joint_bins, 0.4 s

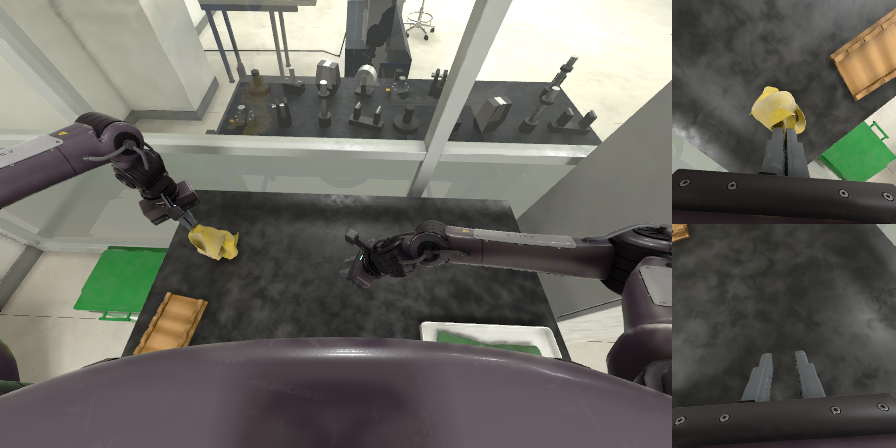R joints 57 47 -99 112 -30 -26 68, 392 -29 965, 23 47 -85, 90 -44 0, 25. L joints 86 64 -102 88 -74 -2 -28, 484 390 1046, 1 0 -100, -61 79 0, 2. Torso joints 925. Base. Head 0 58. Camera 125 2 1622, 53 0 -85, 0 -100 0

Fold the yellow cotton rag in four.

121 134 122 125 169 142 106 58 174 112 95 148 121 146 103 1 127 128 128 128 128 128
